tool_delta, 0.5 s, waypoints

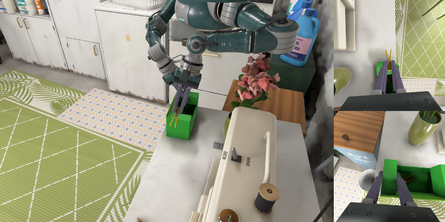R 88 570 805, 55 82 -16, -28 0 -96, 35. L 35 488 618, -24 96 -15, -95 -20 22, 11. Camera 651, 0 63 78, 100 0 0

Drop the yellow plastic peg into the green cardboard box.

R500500500500500500497 L390488458505458493497
